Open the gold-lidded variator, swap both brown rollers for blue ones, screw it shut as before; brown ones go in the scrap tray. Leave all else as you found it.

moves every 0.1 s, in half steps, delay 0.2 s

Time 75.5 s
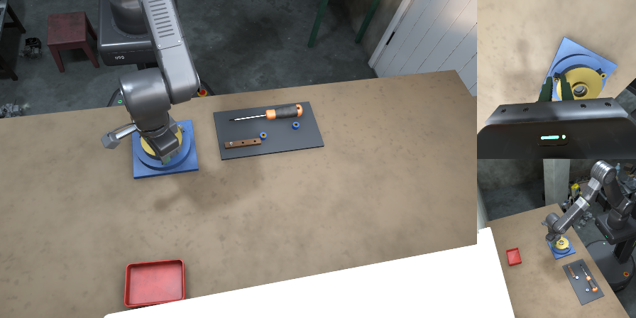C562 R468674342499600500445500583016e458553410

R500498502500620500500
R498498502500620500500
R498500500500622500500
R498498500500614500485
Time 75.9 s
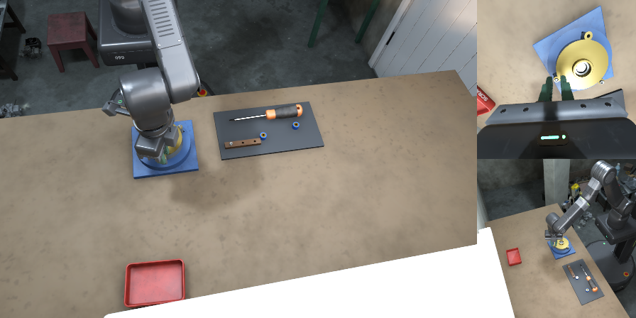C562 R468673342500600500530500595016e458553410

R500498502498570500500
R500498502498526500500
hold
hold
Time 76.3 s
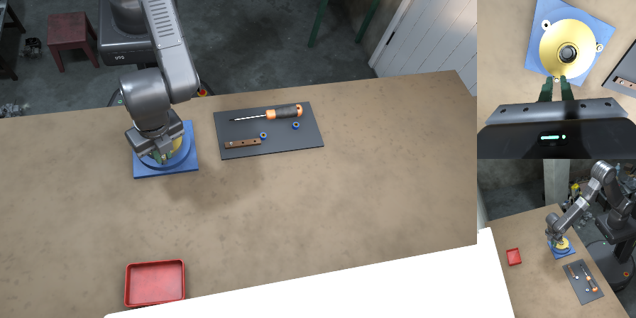C562 R468673342500600500582500557016e458553410

hold
R498500502500490500500
R498500502500450500500
R498498502500406500500
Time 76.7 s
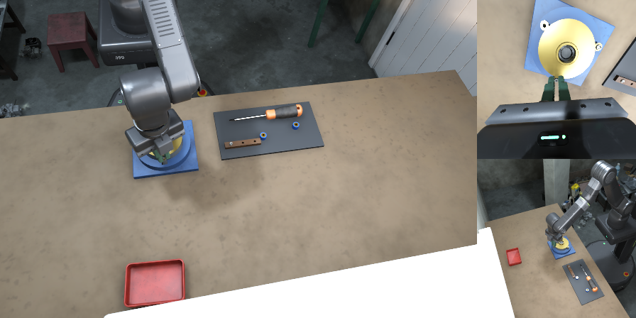C562 R468673342500600500582500557008e458553410

R498500502500384500500
R498500500500380500500
R498500500500380500500
R498498500500380500500
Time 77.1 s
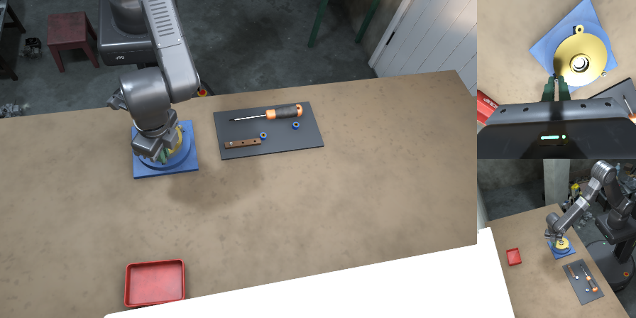C562 R468673342500600500527500596008e458552410

R498498500500378500500
R498498500500378500500
R500498500500380500500
R500498500500380500500
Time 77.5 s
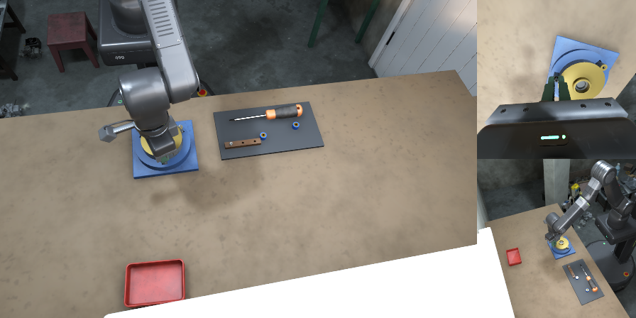C562 R468673342500600500441500581008e458553410

R500500500498378500500
R500500500498378500500
R500500500500380500500
R500498500500380500500
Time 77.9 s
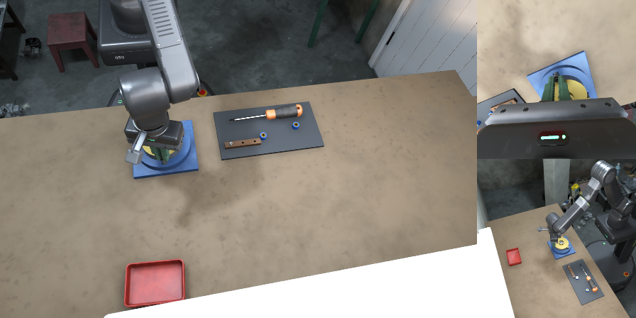C562 R468673342500600500400500504008e458553410

R500498500500380500500
R500498500498380500500
R500498500498378500500
R500500500500378500500
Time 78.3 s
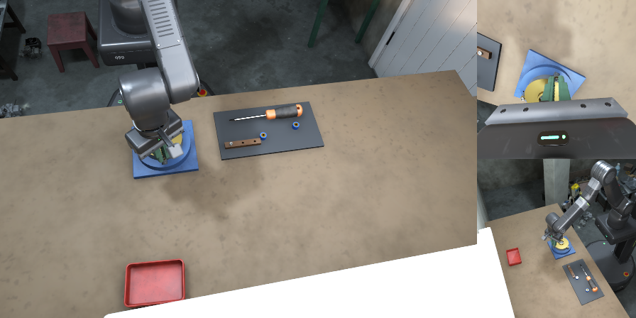C562 R468673342500600500443500418008e458553410

R500500502500380500500
R500498502500380498500
R500500502500378498500
R500500502500378500500
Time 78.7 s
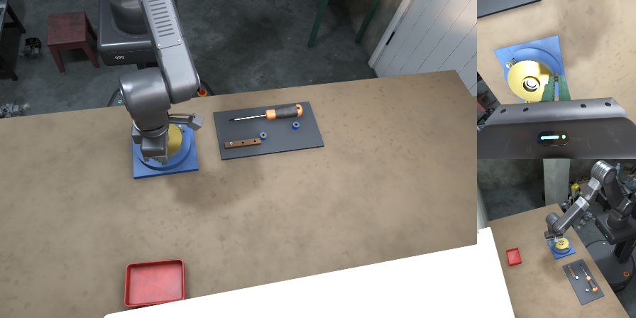C562 R468673342500600500518500402008e458553410

R500500502500380500500
R500500502500380500500
R500500502500380500500
R500500502500388500510
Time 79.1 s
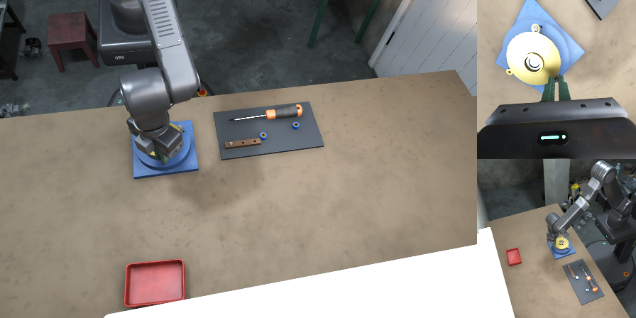C562 R468673341500600500593500463008e458553410

R498500502500428498508
hold
R498498500500496500500
R500498500
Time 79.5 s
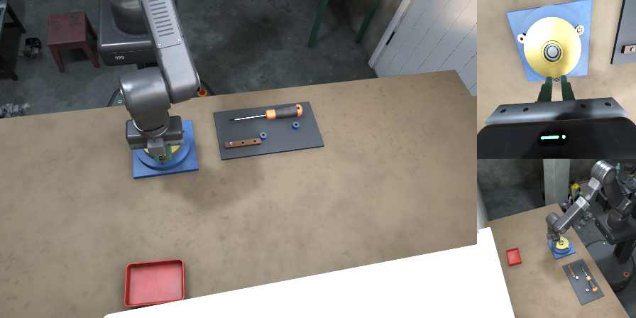C562 R468673342500600500599500516018e458553410

hold
hold
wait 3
R498498502500550500500
R498498502500600500500
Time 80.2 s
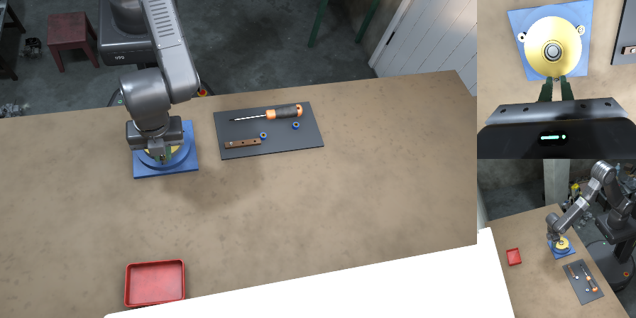C562 R468673341500600500599500517016e458553410

R498498502500620500500
R500498502500620500500
R500498502500620500500
R498498500500620500500
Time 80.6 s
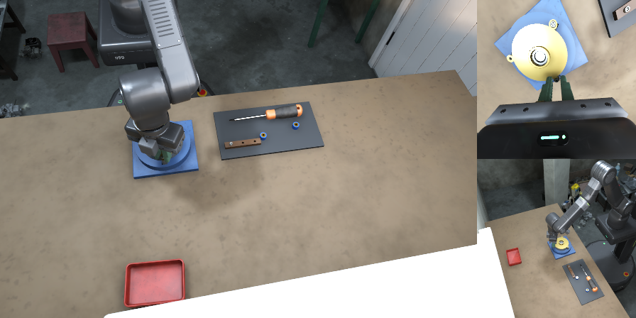C562 R468673342500600500591500459016e458553410

R498500500500622500500
R498500502500622500500
R500498502500620500500
R500498502500620500500
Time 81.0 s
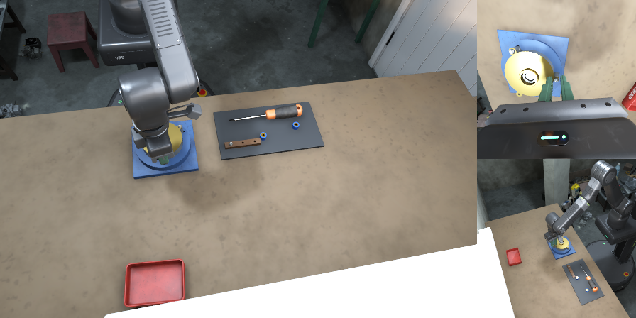C562 R468673341500600500525500403016e458553410

R498498502500620500500
R498500502500620500500
R500498500500622500500
R500498500500622500500
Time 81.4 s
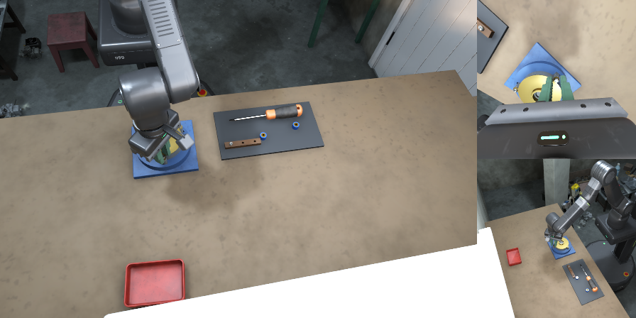C562 R468673342500600500440500420016e458552410

R498498502500620500500
R498500502500620500500
R500500502500620500500
R500498502500620500500
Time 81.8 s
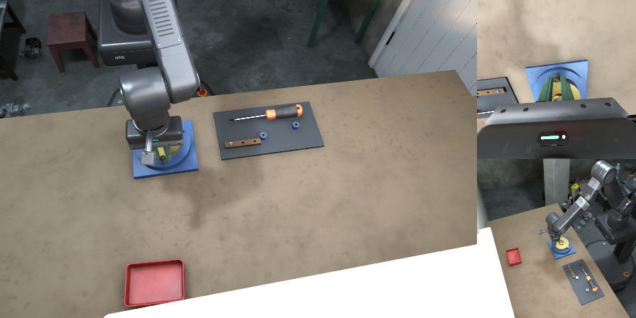C562 R468673342500600500400500497016e458552410

R498498502500622500500
R498498500500622500500
R498498500500620500500
R498498502498620500500
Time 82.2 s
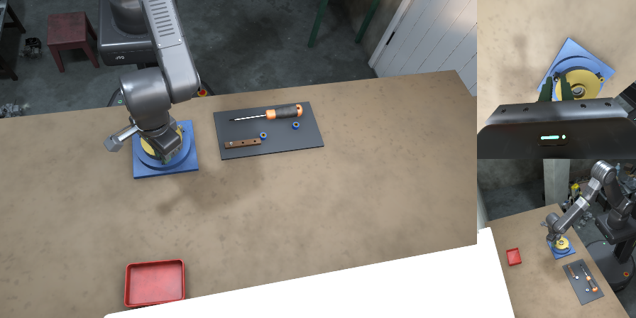C562 R468673342500600500436500576016e458553410

R498498502498620500500
R500498502500620498500
R500500502500622498500
R498500502500614500485
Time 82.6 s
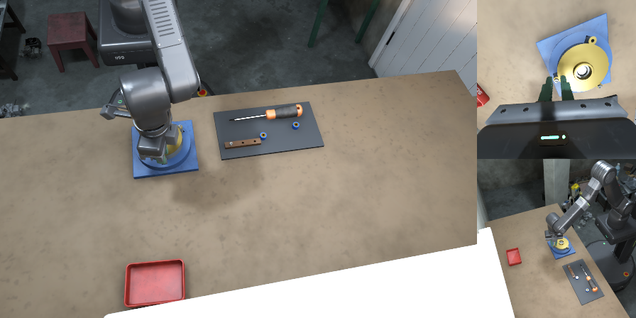C562 R468673342499600500519500598016e458552410

R498498502500570500500
R500498500500526500500
hold
hold
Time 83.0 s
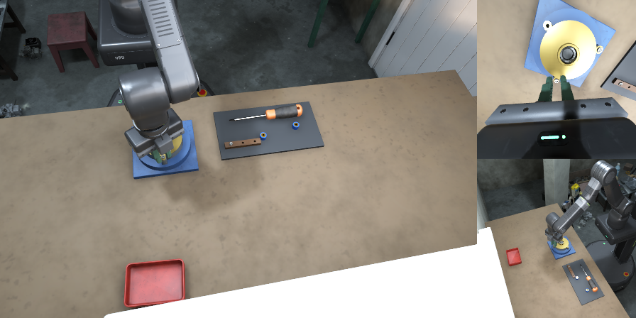C562 R468673342500600500581500559016e458552410

hold
R500500502500490500500
R500498502500450500500
R498498502500406500500
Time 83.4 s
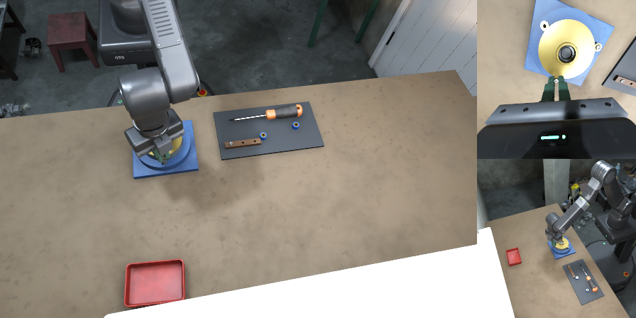C562 R468673342500600500582500557008e458553410

R498498502500384500500
R498500502500380500500
R500498502500378500500
R500498502500378500500
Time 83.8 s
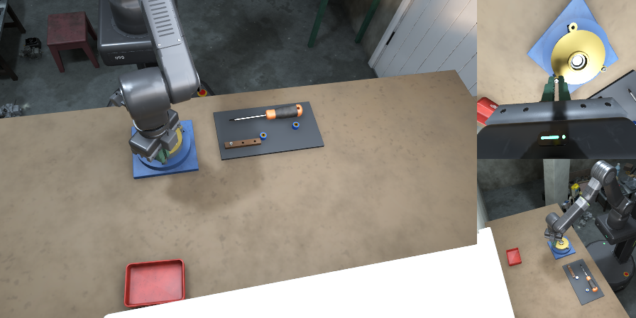C562 R468673342500600500537500593008e458553410

R498500502500380500500
R498500500500380500500
R498500500500380500500
R498498502500380500500
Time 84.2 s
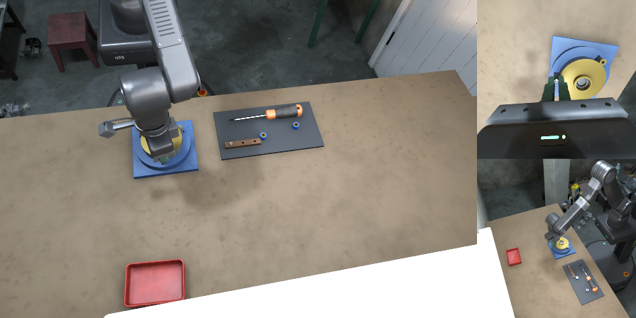C562 R468673342500600500450500587008e458552410

R498498502500378500500
R500500502500378500500
R498500502500380500500
R498498502500380500500
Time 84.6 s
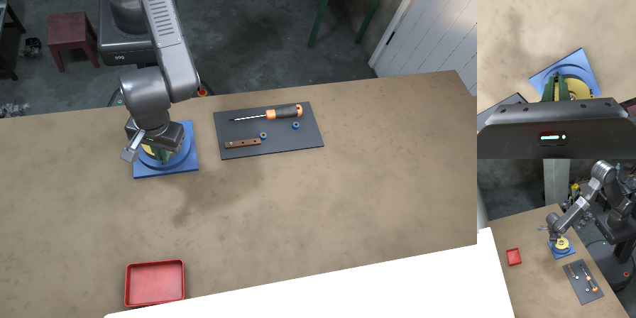C562 R468673342500600500401500515008e458552410

R498498502500380500500
R498498502500380500500
R498498502500378500500
R498500502500378502500
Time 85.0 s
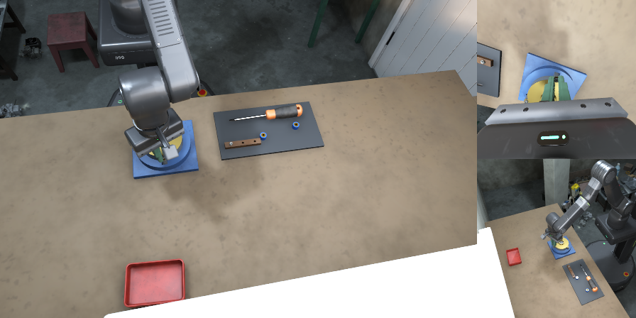C562 R468673342500600500426500432008e457552410

R500500502500380502500
R500498502500380500500
R500498502500380500500
R498500500500380500500
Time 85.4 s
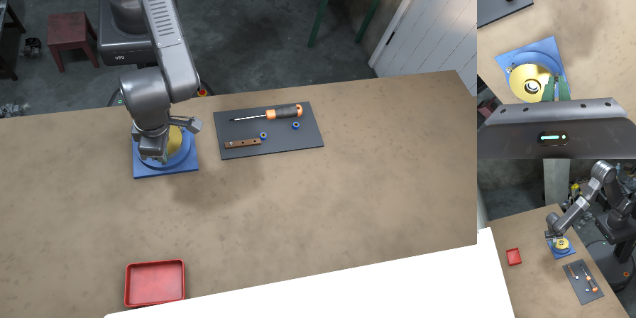C562 R468673342500600500518500402008e458552410

R498500500500378500500
R498498500500378500500
R498498502500380500500
R500498502500388500510
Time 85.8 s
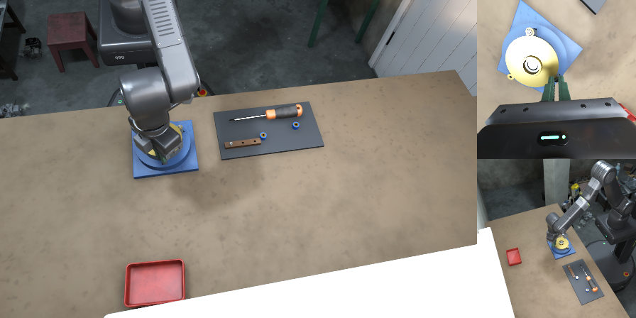C562 R468673342500600500588500453008e458552410

R500500502500428500508
hold
hold
hold
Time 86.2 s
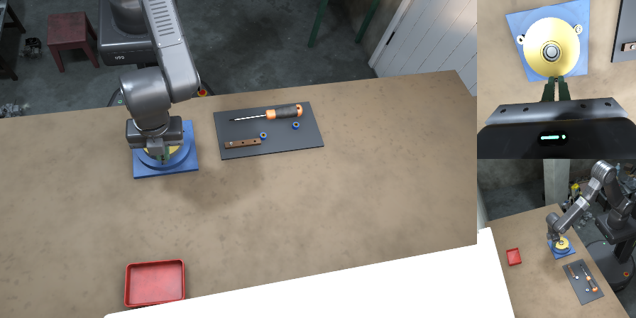C562 R468673342500600500599500516008e458552410

R498498500
hold
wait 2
R500498502500550500500
R500498502500598500500
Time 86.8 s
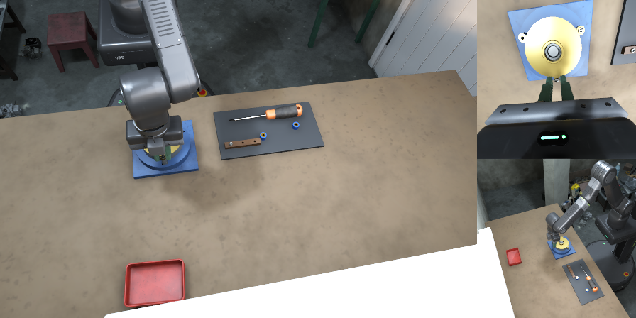C562 R468673341500600500599500516016e458553410

R498498502500618500500
R498500502500620500500
R498500502500622500500
R500498502498622500500
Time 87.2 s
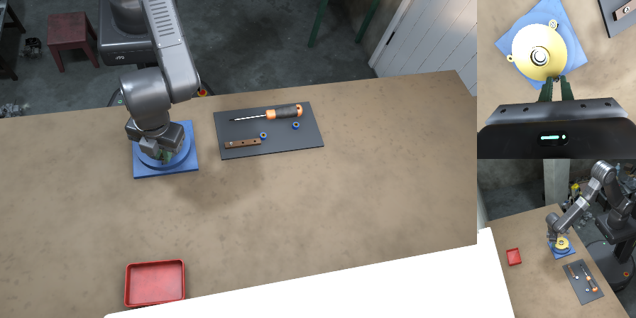C562 R468673342500600500592500460016e458553410

R498498500498620500500
R498498500500620500500
R498500500500620500500
R500498502500620500500
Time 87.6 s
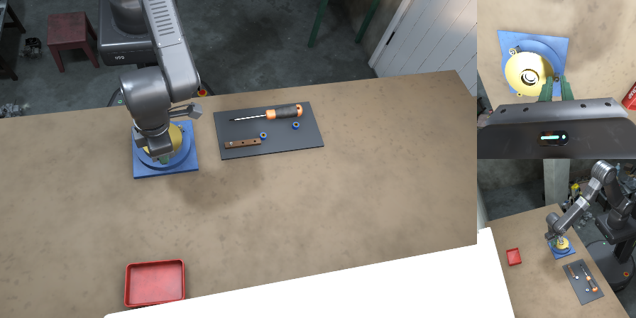C562 R468673342500600500515500401016e458552410

R500498502500620500500
R500498502500622500500
R498500502500622500500
R498498502500620500500
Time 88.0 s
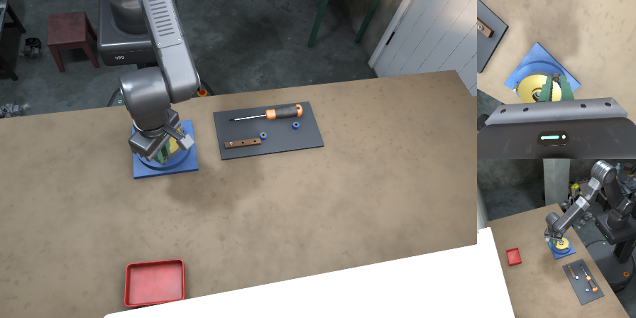C562 R468673341500600500440500420016e458552410

R498498502500620500500
R500498502498620500500
R500500502498620500500
R498498500500612498485
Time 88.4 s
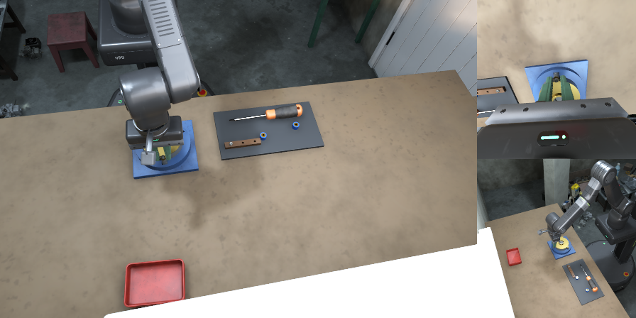C562 R468673342500600500400500497016e458553410

R498498500500572498500
hold
R500500502500504500500
R500500502500492500500
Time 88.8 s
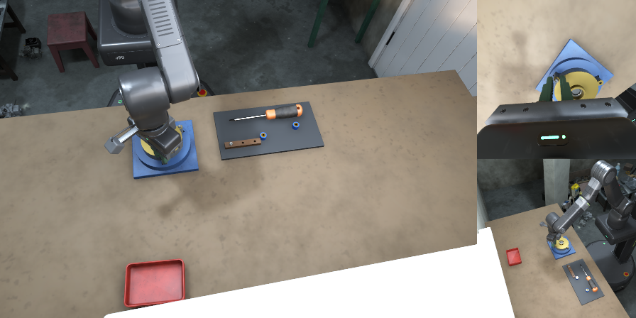C562 R468673341500600500426500567008e458552410

R500500502500450500500
R500500502500404500500
R498500502500384500500
R498500502500380500500
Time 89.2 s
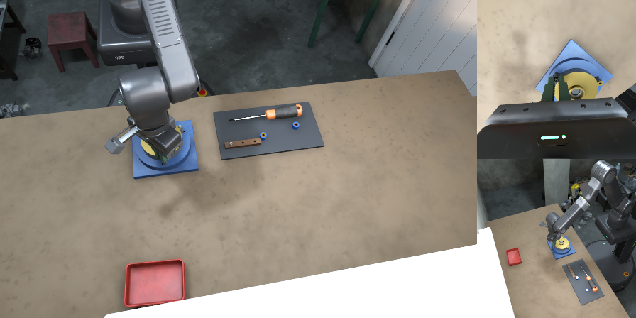C562 R468673341500600500417500555008e458552410

R498500502500380500500
R498500502500380500500
R498500502500380502500
R498500502500378502500
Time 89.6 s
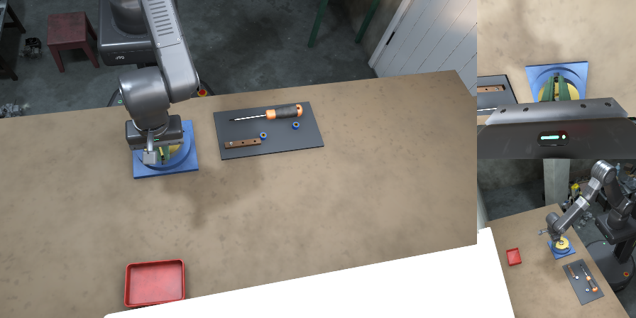C562 R468673341500600500404500471008e457552410

R498500502500378500500
R498500502500380500500
R498500502500380500500
R498500502500380500500
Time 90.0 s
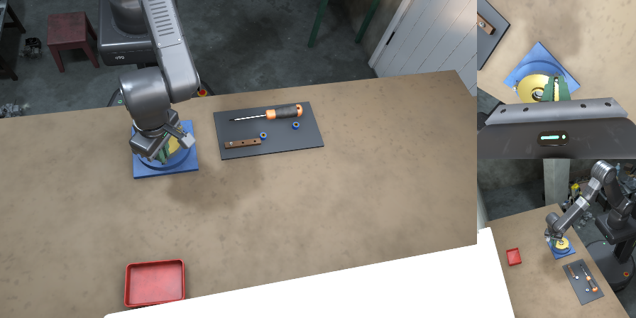C562 R468673342500600500474500403008e458552410

R498500500500380500500
R498500500500378500500
R498498500498378500500
R498496502498380498500
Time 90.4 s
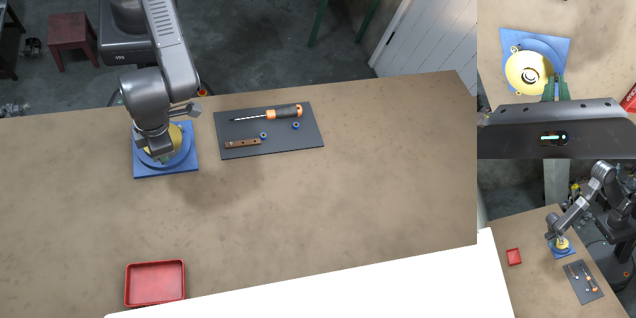C562 R468673342500600500550500413008e458552410

R500492500500380500500
R500492500500388500500
R500494502500430500500
R498494502500474500500
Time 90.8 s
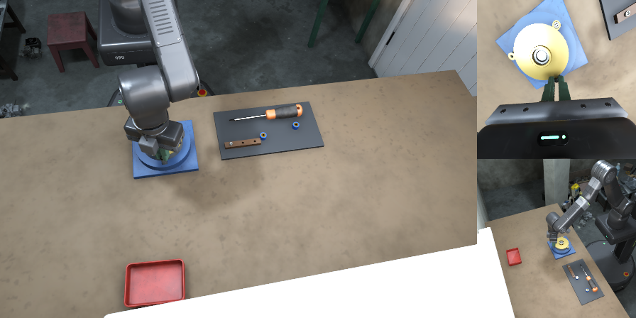C562 R468672342500600500600500495008e457552410

hold
hold
hold
hold
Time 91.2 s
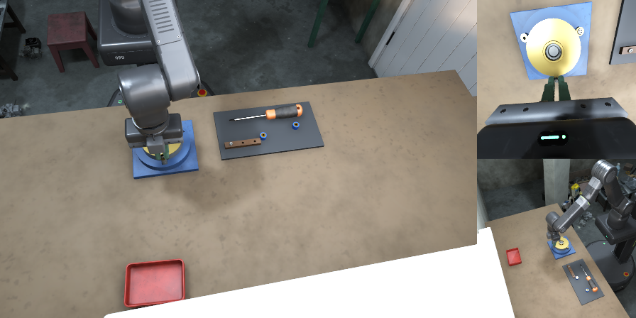C562 R468671342500600500599500516008e457552411

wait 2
R500488502
R505478503500506498500
R522476509500536498500
R543482517500570500500
R560490524500592502500
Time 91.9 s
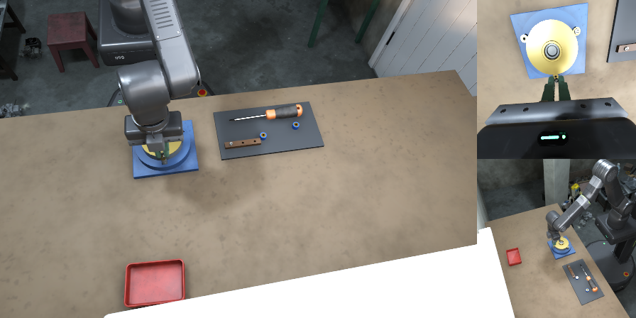C562 R470668342501600500600499505008e457550413

R569500528500600500500
R574506529500604500500
R576510529500606500500
R575512527500608500500
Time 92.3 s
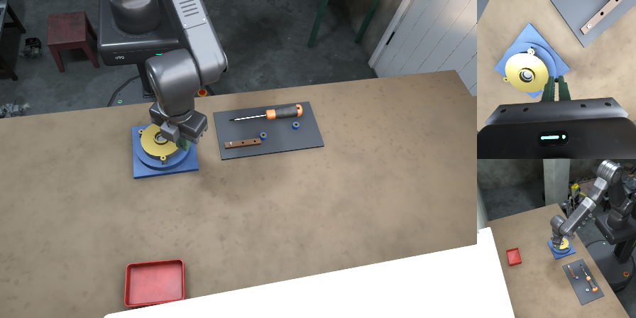C562 R482668347500600500584500446008e462550416

R573512527500608498500
R571514528500608498500
R569518528500606500500
R567522526500604500500
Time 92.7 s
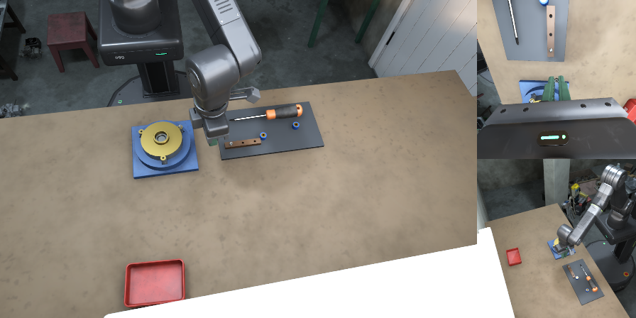C562 R498670353500600500520500402008e470552418

R563524525500598498500
R547524520500580498500
R532522514500560498500
R516516507500540500500
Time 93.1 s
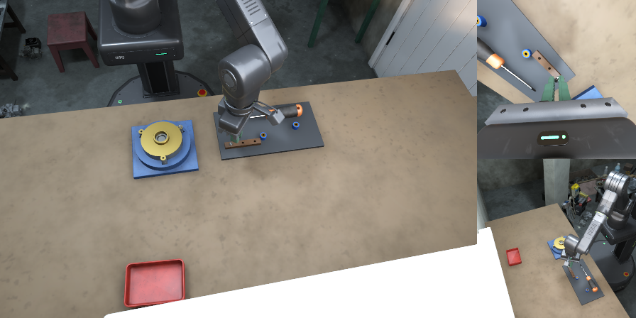C562 R514676358500600500444500417008e480556419

R507512503500526500500
hold
R498500502
hold
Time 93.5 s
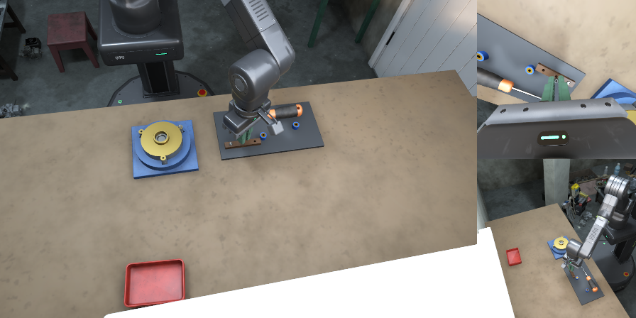C562 R516679359499600500428500431008e483558419

hold
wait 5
R498500500
R498506500500502500500
R500510500
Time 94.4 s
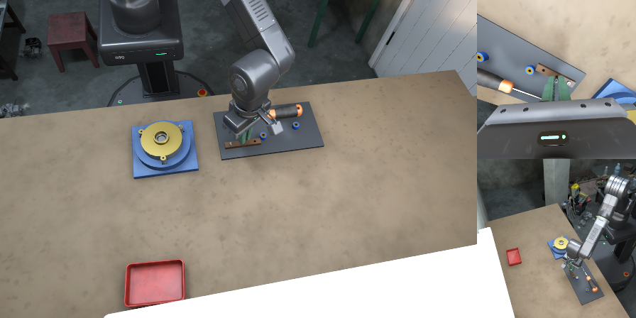C562 R516679359500600500428500431008e483558419

R500510500
R498510500
R496510501
R498508500
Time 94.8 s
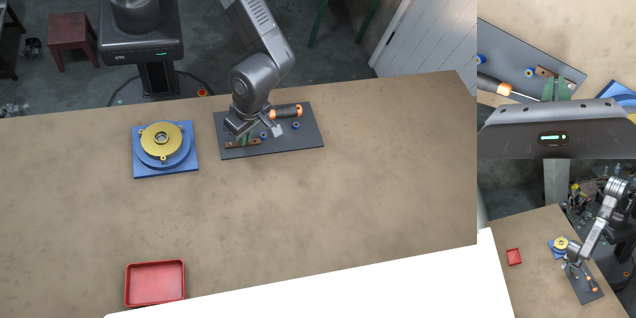C562 R516682359500600500427500431008e484559418

hold
hold
R498500502500500498510
R498500502500500498508
hold
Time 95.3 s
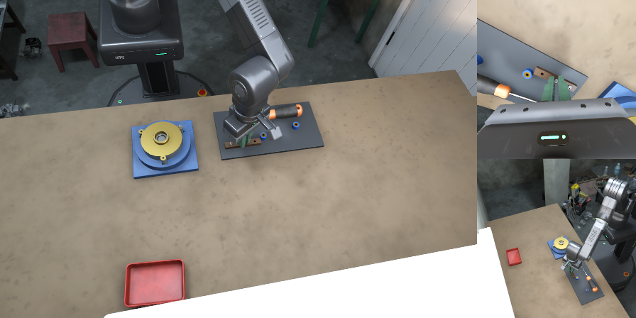C562 R516683359499600500427500431008e484560417

hold
hold
hold
hold
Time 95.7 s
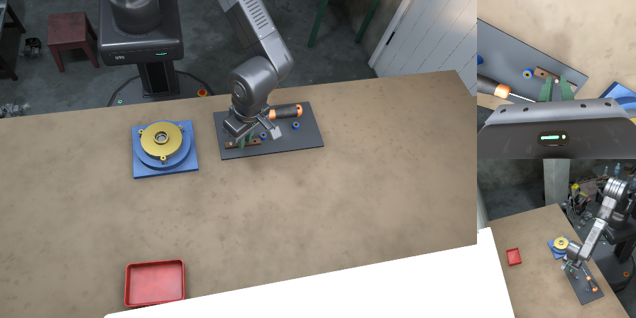C562 R516683359500600500427500431016e484560417

hold
R498492500
R496484501500506500500
R488474503500538500500
R477466505500574500500
R464466506500596500500
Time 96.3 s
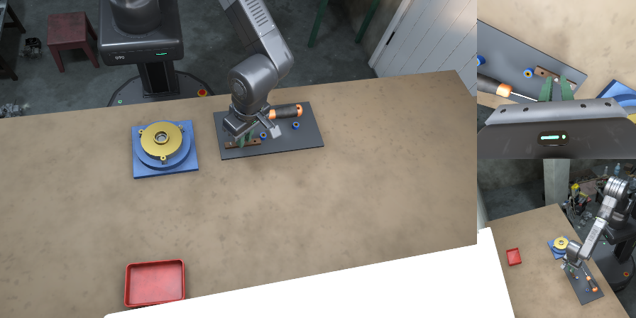C562 R516681359500600500424500435016e483559418

R455470508500604500500
R450474507500608500500
R446476507500610500500
R444480508500610500500
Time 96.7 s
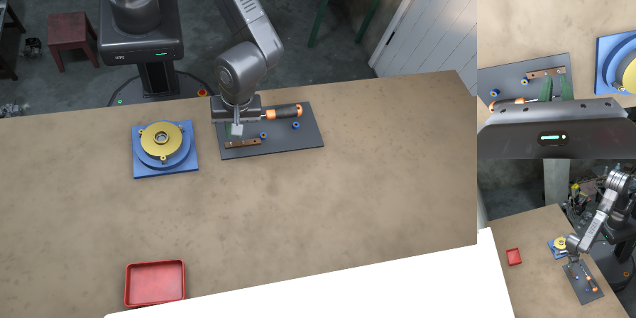C562 R508675360500600500400500501016e478554420

R445484510500610500500
R445486510500610500500
R444486508500610500500
R444488508500610500500
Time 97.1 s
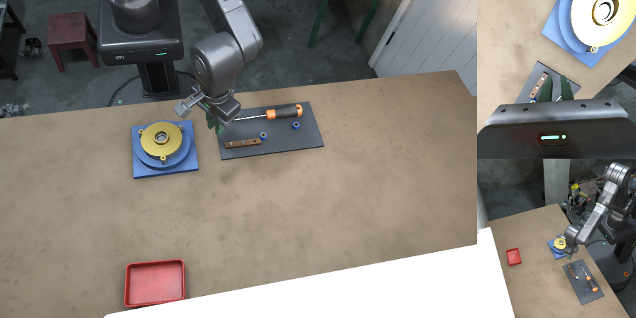C562 R495671362500600500441500580016e469548423

R444490508500610500500
R444494508500610500500
R444498508500608500500
R453502508500594500500
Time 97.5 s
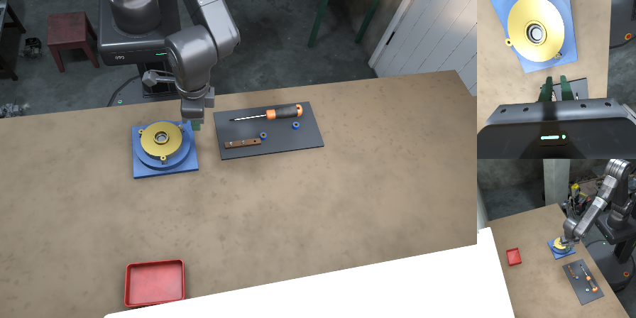C562 R485669363500600500508500600016e464545425

R465506508500576500500
R478508505500552500500
R488508503500532502500
R497506503500514502500
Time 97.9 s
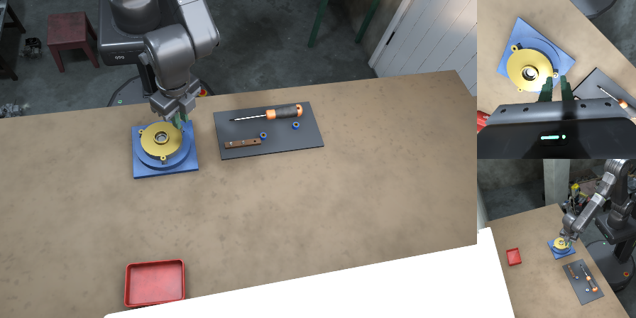C562 R476670364501600500567500575016e459544425

R498502502500504500500
hold
hold
R500498502
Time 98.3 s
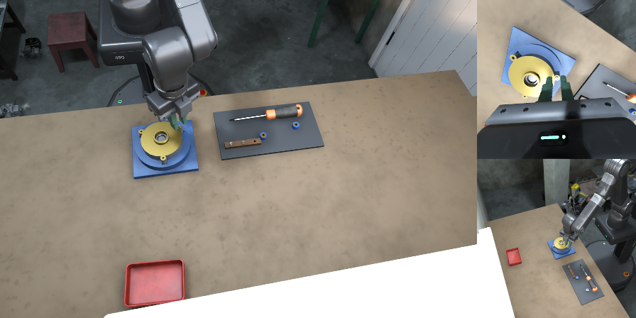C562 R475671364500600500574500567016e459544424

hold
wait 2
R500506502
R502512502
R502514502
